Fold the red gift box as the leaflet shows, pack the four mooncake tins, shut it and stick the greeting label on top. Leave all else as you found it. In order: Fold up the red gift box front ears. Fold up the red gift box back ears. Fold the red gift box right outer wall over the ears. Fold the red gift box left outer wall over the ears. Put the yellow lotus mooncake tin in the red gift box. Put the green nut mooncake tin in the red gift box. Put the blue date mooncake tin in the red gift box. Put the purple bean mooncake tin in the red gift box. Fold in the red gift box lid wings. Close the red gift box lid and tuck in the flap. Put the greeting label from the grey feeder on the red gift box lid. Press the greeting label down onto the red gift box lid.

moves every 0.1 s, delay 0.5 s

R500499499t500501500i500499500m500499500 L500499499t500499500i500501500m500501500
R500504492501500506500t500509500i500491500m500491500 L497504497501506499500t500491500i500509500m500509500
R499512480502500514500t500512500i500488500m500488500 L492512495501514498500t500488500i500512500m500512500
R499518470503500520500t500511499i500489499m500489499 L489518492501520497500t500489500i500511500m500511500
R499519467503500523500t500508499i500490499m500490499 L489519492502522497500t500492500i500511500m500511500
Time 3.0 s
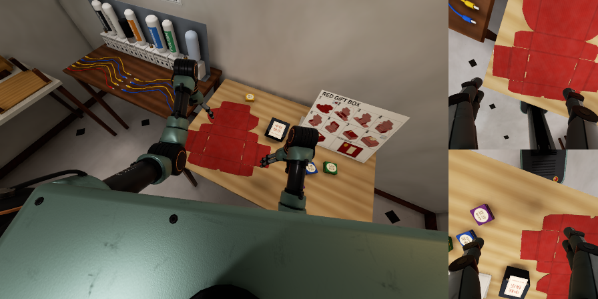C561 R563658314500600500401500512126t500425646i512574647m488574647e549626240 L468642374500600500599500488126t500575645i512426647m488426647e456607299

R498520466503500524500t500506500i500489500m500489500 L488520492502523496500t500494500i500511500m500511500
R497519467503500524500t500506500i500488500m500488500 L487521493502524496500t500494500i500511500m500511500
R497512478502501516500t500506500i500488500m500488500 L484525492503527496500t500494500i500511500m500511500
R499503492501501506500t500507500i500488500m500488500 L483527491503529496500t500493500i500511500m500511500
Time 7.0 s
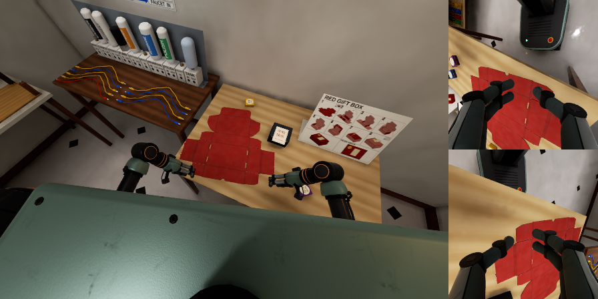C561 R560670296453588506412453511029t500476645i512522646m488522646e591620212 L458670309547588495412547511030t500524646i512477647m488477647e412620232

hold
hold
hold
hold
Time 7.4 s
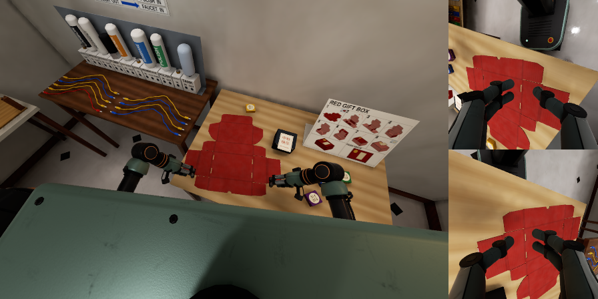C562 R561670295454588506412453511029t500476645i512522646m488522646e590619211 L458671307547588494413547511030t500524646i512477647m488477647e411620233

hold
hold
hold
hold
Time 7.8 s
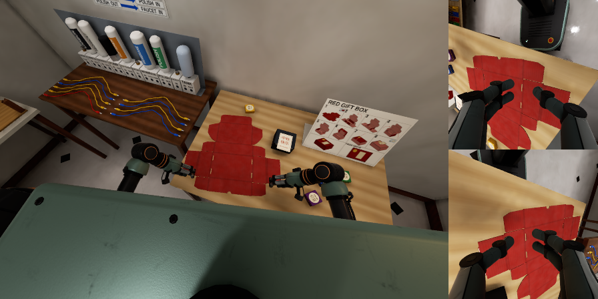C561 R560670296453588506413453511029t500476645i512522646m488522646e588620214 L457670309547588495412547511030t500524646i512477647m488477647e409620236

hold
R500500499 L500500499
R500505500e500505500 L500505500e500505500
R500512500e500513500 L500512500e500513500
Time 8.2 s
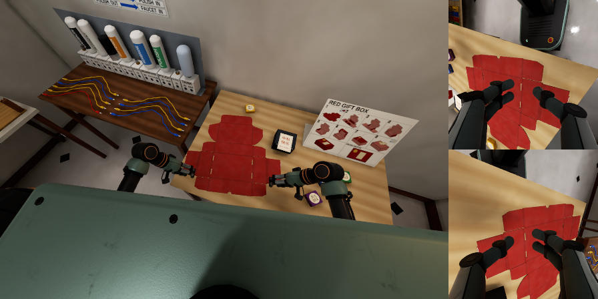C561 R560670296453588506412453511029t500476645i512522646m488522646e589620213 L458670308547588494412547511030t500524646i512477647m488477647e410620235

R500519499e499519500 L500519499e500519500
R500525499e497522500 L500525499e502522499
R500524499e498522500 L500524499e502521499
R499520499e499521500 L500521499e500521500
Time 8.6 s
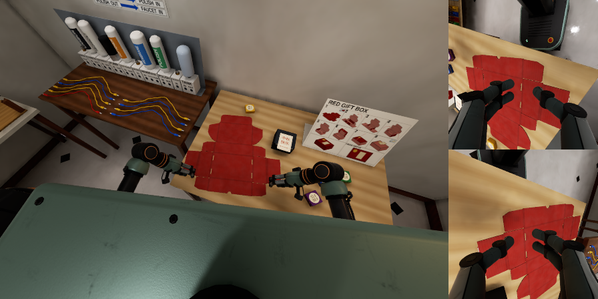C561 R560671296453588506412453511029t500476645i512522646m488522646e588620213 L458671309547588494412547511030t500524646i512477647m488477647e410620235

R499519499e500521500 L499520499e499521500
R500520499e500521500 L499520499e499521500
R500520499e500521500 L500519500e500521500
R500520499e500521500 L500520500e500521500
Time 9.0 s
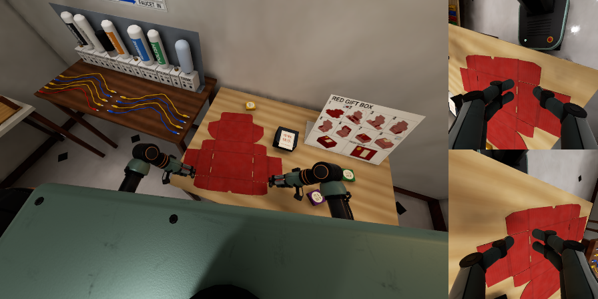C561 R560672296453588506413453511029t500476645i512522646m488522646e588620213 L458672309547588494412547511030t500524646i512477647m488477647e411620235

R500519499e501521500 L500519499e499521500
R500513500e503520500 L500514499e497520501
R500506499
hold
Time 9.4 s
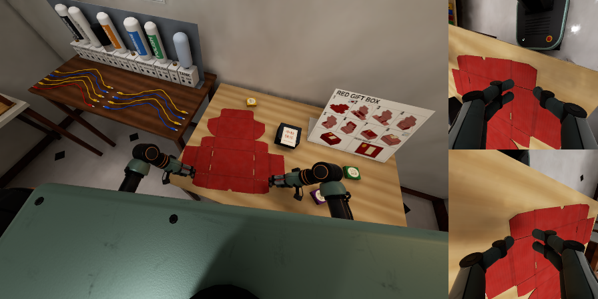C561 R560672296453588506412453511029t500476645i512522646m488522646e588619213 L458672308547588494412547511030t500524646i512477647m488477647e411619235

hold
hold
hold
R496511503500500502500 L503512500500500498500
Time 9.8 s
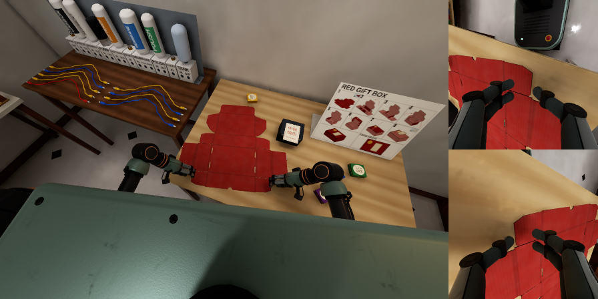C561 R560670296453588506413453511029t500476645i512522646m488522646e589620213 L458670309547588494412547511030t500524646i512477647m488477647e410620235

R493522506501499503500 L506523501499500497500
R493521505 L506522501
R495515501500500501500 L504515500500500499500
R497508499 L501508498
Rt500495502 L501506498t500506502
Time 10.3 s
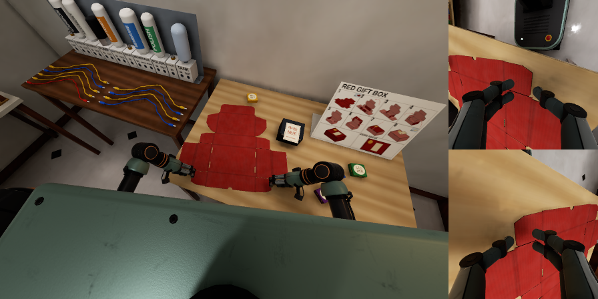C561 R560670296453588506413453511029t500476645i512522646m488522646e589620213 L458670309547588494412547511030t500524646i512477647m488477647e410620235

Rt500492503 Lt500508503
R499504499t500491504 Lt500510504
R498504499t500490504 L502504498t500511504
R494502499t500488504 L504502498t500513504
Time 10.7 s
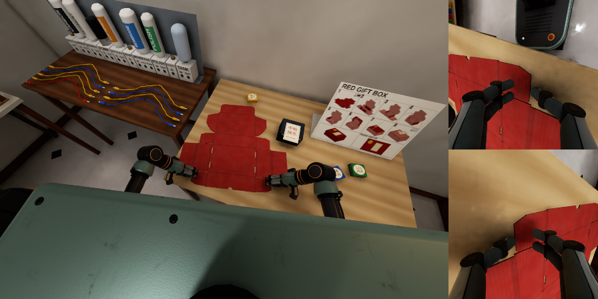C561 R558678298451587506414450510024t500481643i512522646m488522646e583622216 L460678310549587494414550511024t500518643i512477647m488477647e415622236

R490500500t500487504 L506500498t500513504
R488500500t500487504 L508501497t500513504
R488502500 L510502497t500512504
R490503500t500490503 L509504497
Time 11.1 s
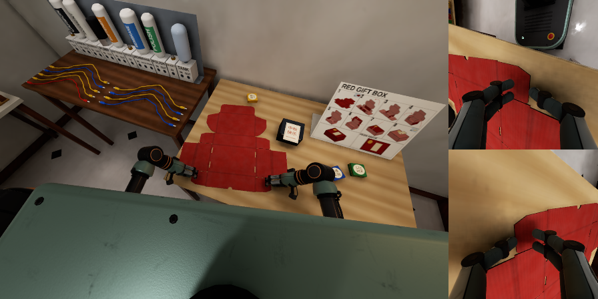C561 R558678298451587506414450510023t500482643i512522646m488522646e583622216 L460678310549587494414549511023t500518643i512477647m488477647e415622236

R492504500t500492503 L508505498
R494503500 L506504498t500506502
R495501500t500497502 L505501498
R496497500t500499502 L504497498t500502502
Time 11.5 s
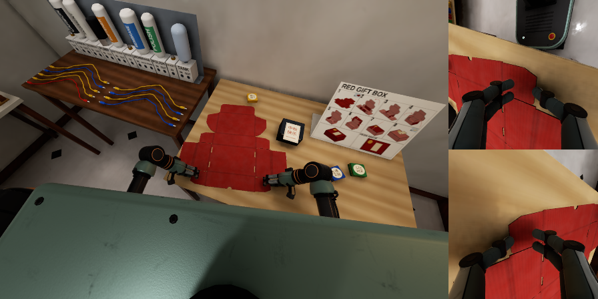C561 R554677299451587506414451510030t500476645i512522646m488522646e579623216 L462677309549587494414549511029t500524645i512477647m488477647e417623235

R496493500t500501501 L504493498t500500501
R496487499500500503500t500503500 L504487498499500497500t500497500
R495481499501500503500t500505499 L505481498500500497500t500495499
R493479499501500504500t500508498 L507479498500500496500t500492499
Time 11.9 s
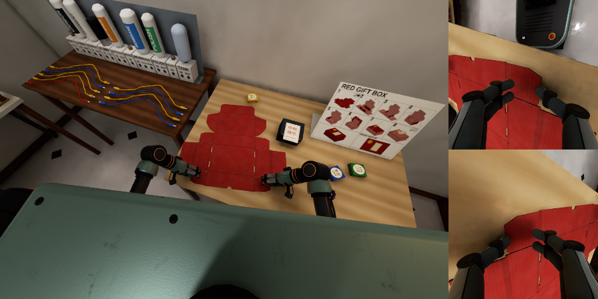C561 R553676299452588506413452510035t500470647i512522646m488522646e577624217 L463676310548588495413548511035t500530646i512477647m488477647e420623235

R490479500501500505500t500511498 L510480498500500494500t500490498
R487481501500500506500t500513497 L513481498499500494500t500487498
R484484501500500507500t500515497 L516483498499500494500t500484497
R483488501501500507500t500516497 L516488498499500494500t500483497
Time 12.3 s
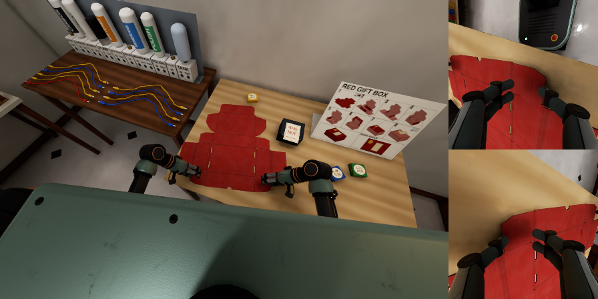C561 R551671298450586506414450510039t500466648i512522646m488522646e578624215 L465671308550586494414550510040t500534648i512477647m488477647e418623234

R486494501501500506500t500515497 L514494498499500494500t500483496
R499503500500500506500t500509498 L501503500499500493500t500488497
R515509498500500506500t500502500 L486510501499500493500
R525515496500500506500t500497501 L476515502499499494500t500501502
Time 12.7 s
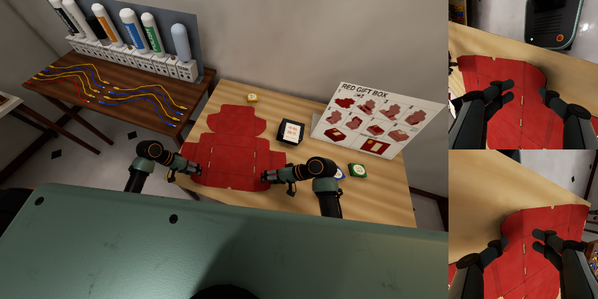C561 R549663299447584506416446510038t500468647i512522646m488522646e579624216 L467664308553584493416554510039t500534647i512477647m488477647e417623236

R526519496501500506500t500495502 L474519502499499495500t500504502
R523525496501500505500t500493502 L477525502500500495500t500507502
R515527497501500504500t500493502 L484527501500500495500t500507502
R507518498 L492517500t500506501
